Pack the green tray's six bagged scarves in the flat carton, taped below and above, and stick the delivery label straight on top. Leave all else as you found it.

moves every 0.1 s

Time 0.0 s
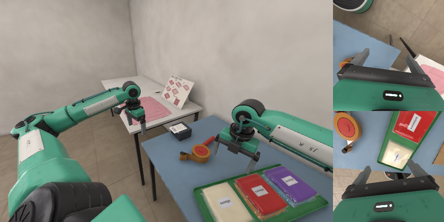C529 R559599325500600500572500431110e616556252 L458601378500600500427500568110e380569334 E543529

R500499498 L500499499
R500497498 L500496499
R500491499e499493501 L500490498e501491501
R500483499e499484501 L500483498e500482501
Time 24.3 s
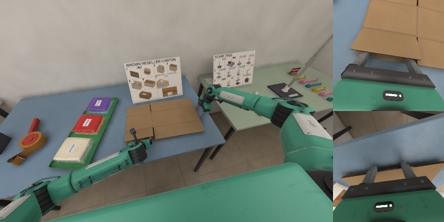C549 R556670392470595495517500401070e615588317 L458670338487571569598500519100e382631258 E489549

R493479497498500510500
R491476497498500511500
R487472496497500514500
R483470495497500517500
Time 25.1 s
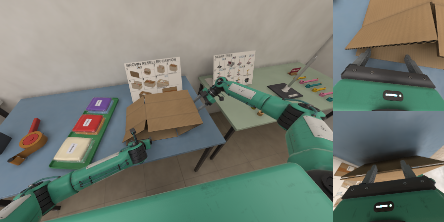C549 R546649390433574488517500402070e619588313 L458670338487571569598500519100e382631258 E489549

R470479494497501516500 L501505499502501500500
R468477494497501516500 L501505499504501501500
R465477493497500515500
R464479493498500512500 L499505499500500500500
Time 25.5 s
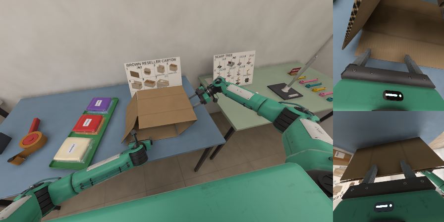C549 R533641387418556486517500401070e617592313 L459670338487568572598500518100e382632257 E489549

R463482492499500507500
R462486492499500504500
R460491492
R460495492 L499505498
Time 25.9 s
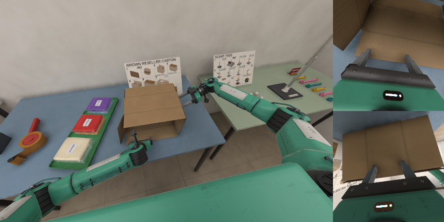C549 R517635385415550485517500402070e613595315 L459670338486567573598500519100e383632257 E489549

R460500492
R461504492
R461509492e480506510
R462512492
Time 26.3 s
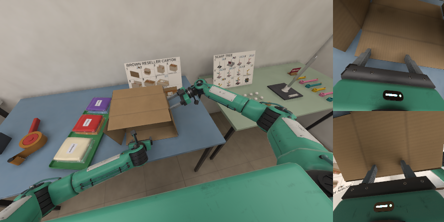C549 R500637382414549485518500402070e606597319 L459670338486567573598500518100e383632257 E489549

R465517493
R468519494
R481513496
R493505498
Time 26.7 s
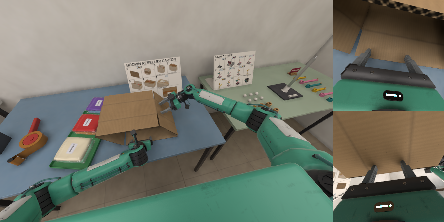C549 R488643379415550485518500402071e598601321 L459670338486567573598500518100e383632257 E489549

hold
R503498500500501501500
R521492504499501507500
R541486507498500514500
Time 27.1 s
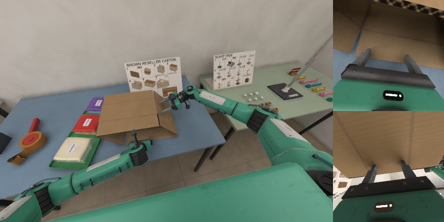C549 R491642380412546485517500401070e600602319 L459670338486567573598500518100e383632257 E489549

R552489509497500520500
R553494509496500524520
R552498509495500526500
R548498509496500525500
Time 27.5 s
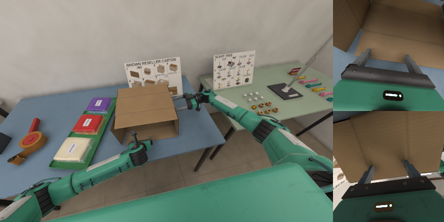C549 R513639384402514484517500401090e605610311 L459670338486567573598500518100e383632257 E489549

R530499505498500516500
R511499501499500506500
hold
hold
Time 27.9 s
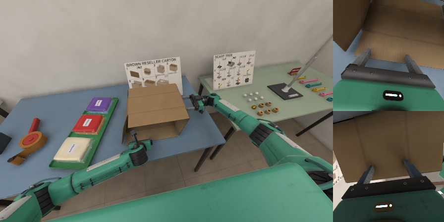C549 R522639385401500483517500401090e603613309 L459670338486567573598500518100e383632257 E489549

hold
hold
L499495478499502500490
L495487461501505499500
L475485465505512496500
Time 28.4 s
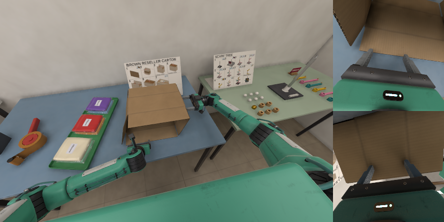C549 R522639385401500483517500401090e603613308 L458667330489567573599499515090e378631252 E489549

L455491477507519495500
L444494485507523496500
L443493490507523497500
L443489496506523498500
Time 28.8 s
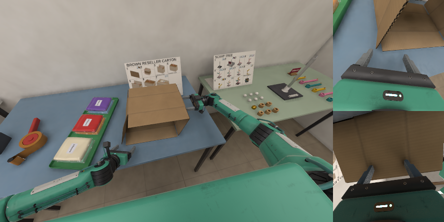C549 R522639385401500483517500401090e604613309 L437664323517559579598494484090e351608234 E489549

L445484503507522499500
L453475515509524498500
L465467525511526496500
L480459534513527494500
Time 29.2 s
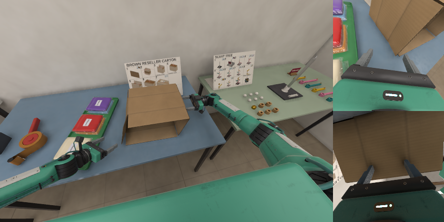C549 R522639385401500483517500401090e604613309 L417655329546549574586495449090e339585224 E489549

L492455539514527492500
L500457544515527491500
L504463547514527489500
L511475550512527487500
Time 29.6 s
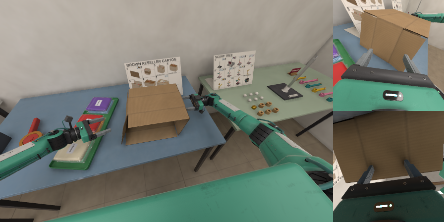C549 R522639385401500483517500401090e604613309 L416638348578526556559499419090e341587237 E489549

L519488550510526487500
L529502543507525486500e547534577
L535512533504524487500e557530576
L527511519502517491500e546520553
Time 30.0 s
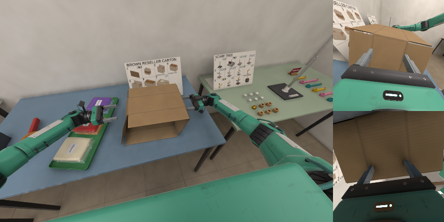C549 R522639385401500483517500401090e604613308 L427638367597504523523500403090e361601267 E489549

L512504505e521507523
Le504501504
L499499497
hold
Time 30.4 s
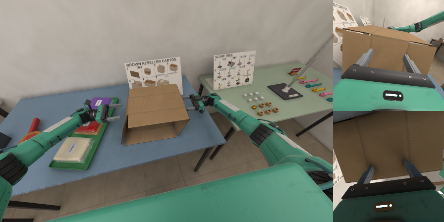C549 R522639385401500483517501401090e604613309 L430639368598501518518500402090e365602273 E489549

L500500500500500500500
L502499500
R499498499 L508499500
R497498499 L515500501
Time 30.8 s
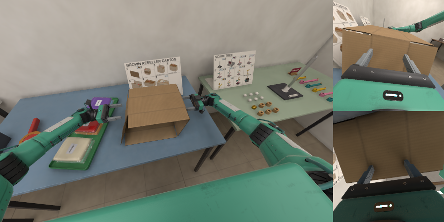C549 R522639385401500483517500401090e604613308 L431639369598501518518500402090e366603273 E489549

R497498499 L518501501500501500500
R497498499 L517500501
R496496498 L512498501
R494494497 L509495500
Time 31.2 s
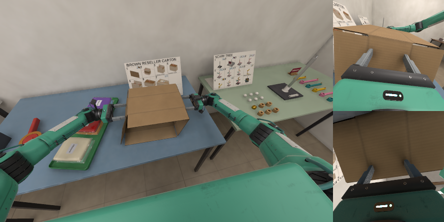C549 R521639385401500483517500401090e604613308 L437639369599501517517499401090e368604274 E489549

R491494497 L509495500
R490495497 L510496500
L510497500
hold
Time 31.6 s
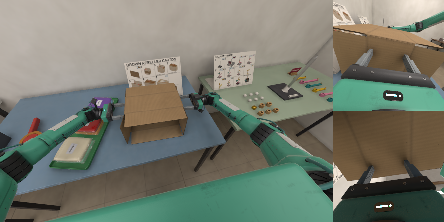C549 R520637385401500483517500401090e604613309 L437638370599501517517499401090e367603275 E489549

hold
R493491498497500499500 L509489501498500499500
R492480499494500499500 L509479502494500498500
R492468501488500498500e506485508 L508467504488500497500
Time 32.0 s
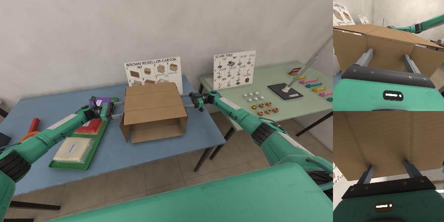C549 R520633385401500484516496401090e606611309 L437634370599501516516495401090e366601274 E489549

R491460503482500497500 L507459506482500496500
R489458505477500496500 L506456508477500495500e494475510
R488461505474500495500 L504460509474500494500e496475511
R486467504472500495500 L502467508472501494500
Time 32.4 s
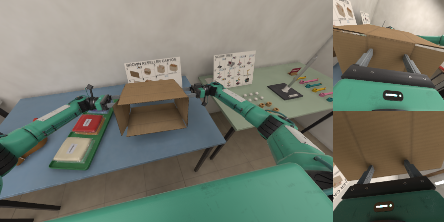C549 R519617389401500484515463408090e610603312 L436618374599501516515463409090e362591277 E489549

R485475502471501495500 L501475507471501494500
R484487500470501495500 L500487506471501495500
R483498498470501495500 L499497505470502495500
R482505497469502495500 L498505504469502495500
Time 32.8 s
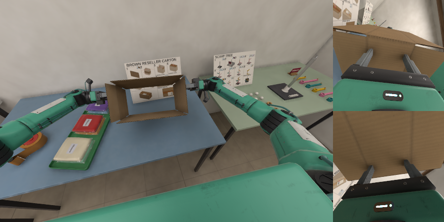C549 R516611390401500486509427433090e611598315 L432613377599501514510426434090e362585280 E489549

R482509495468502495500 L497508503469502495500
R482510493469501496500 L498508502469502495500e511497514
R483511492469501496500 L498510500470502496500e510497512
R485517492470501496500 L500516499470501496500e511502511
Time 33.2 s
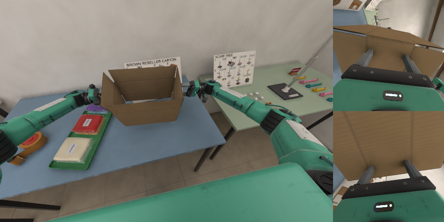C549 R512616389401500489503404473090e610598315 L428617378599501512504403474090e365584284 E489549

R487524493472501497500 L503524499472501496500
R489529495482500498500 L506529499483501497500
R491530497 L508530499
R492523497 L508523499
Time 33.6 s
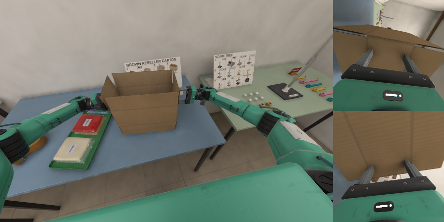C549 R510628388401501489500400499090e607601315 L426629378599501511501400501090e370589287 E489549

R494513497 L508513499
R501502497 L503503498
R509492498 L497496497
R516476500e512486501 L491489497500500500500
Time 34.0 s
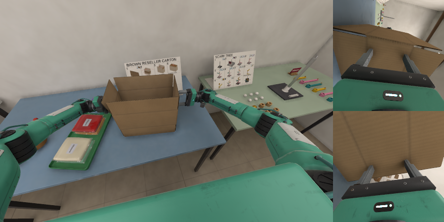C549 R512631388401500489500400499090e607602314 L426632378599500511500400500090e372591287 E489549

R518462501499500500500 L487484497
R515453499496501499500 L487477497
R511451495491501498517 L489472497
R508458489477501496500 L490467498499500500500
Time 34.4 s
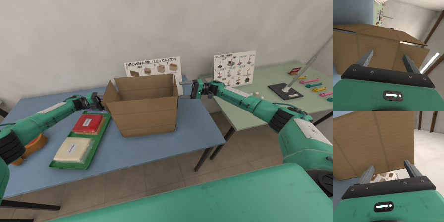C549 R518612388400501490498400506100e617592313 L421623377599501511501400501090e367586285 E489549

R506468483464502495500 L492465498496500500518e490480498
R504476479458503494500 L494465500491499500500e490478498
R503481478456503493500 L496467501485499500500e492478498
R502484478455503492500 L497469502479499499500e495479501
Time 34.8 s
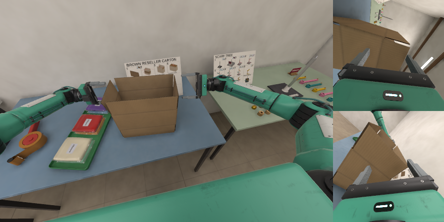C549 R520601380400504493492422562107e627581309 L418609378599502512501401514108e361576283 E489549

R502484478455503493500 L497470504475498500500
R502484478455503493500 L499474505472498500500
R503484477456502493500 L500476504471498500500
R503483477456502493500e510474494 L501478505470498500500
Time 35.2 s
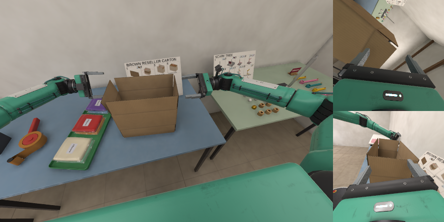C549 R520594371401510493491478597107e634570304 L417598380599508513500415552108e359566283 E489549

R502483477455503493500 L500478505470498500500
R502483477455503492500 L500479504471498500500
R502485478459502493500 L500480503473498500500
R501490486475501496500 L500487502483499500500
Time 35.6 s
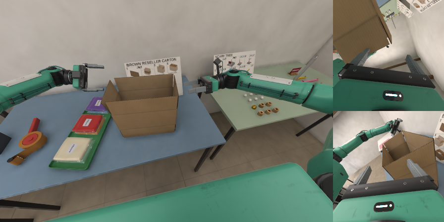C549 R521588362401514490497543590107e638561301 L417589383598514512498445584108e360558285 E489549

R500496495491500499500 L500495500494500500500
hold
hold
hold
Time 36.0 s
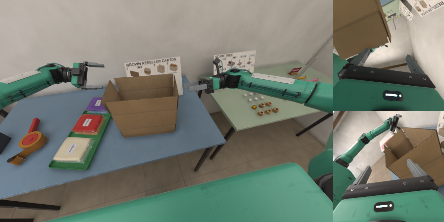C549 R521587361402514489497550586107e638560300 L417588383598515511498450587108e361557285 E489549

hold
R501499498 L501499497
R501499498 L501499497
hold
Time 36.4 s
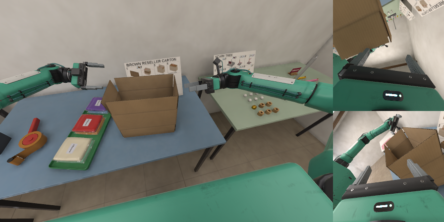C549 R522587360402514489497550586107e638560300 L417588382598515511498450586108e360557285 E489549

hold
L500499498
hold
R495500498 L505501498
R484505495 L516505498e505501507
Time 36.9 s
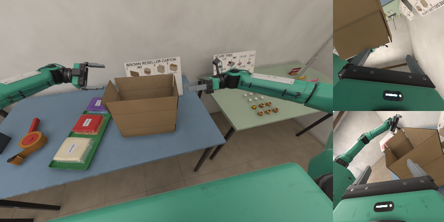C549 R520587360402514489497550587107e638560300 L419589382598515511498450586108e360557285 E489549

R475508493 L525508498e506500507
R472509493499500499500 L528508499
R472508494 L528509500
R472508494 L528508501
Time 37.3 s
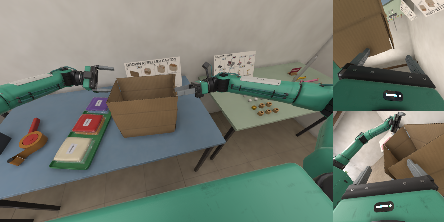C549 R508591358402514489498550586107e633562306 L431593382598514511498450586108e362557287 E489549

R473512494500500500500 L527511501
R475518495 L524516502
R480522496 L519522502
R486525497 L514526502
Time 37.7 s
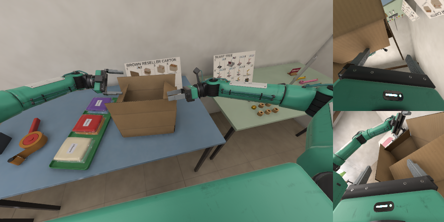C549 R499598357402514489498549587106e628567312 L440599384598514510498450587107e366561291 E489549

R491526498 L508527501
R495526499 L504526500
R496522501496500499495 L503522498503500501494
R498513504494501498500 L501513495506501501500
